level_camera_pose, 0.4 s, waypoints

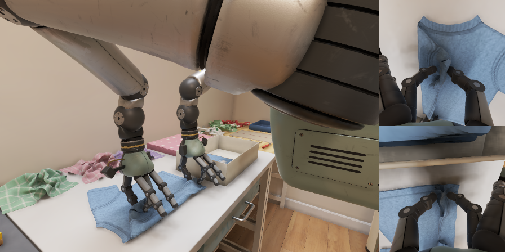R 34 325 689, 15 99 -8, 83 -17 -53, 19, tips 0 -19 145, 23 98 133, 0 17 146, -23 98 133. L -115 319 507, 14 99 -10, -82 17 55, 19, tips 0 19 145, 23 -101 130, 0 -18 146, -23 -99 132. Base. Camera 352, 1 19 98, 100 -5 0
R508581422515599492583483447019t500500500i500500500m500500500r500500500 L471580377514599490418517555019t500500500i500500500m500500500r500500500 B500500500

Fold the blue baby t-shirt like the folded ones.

R508581422514599492583484447020t500499500i500504497m500502500r500505497 L471580377513599490418516554021t500502500i500499499m500498500r500497498
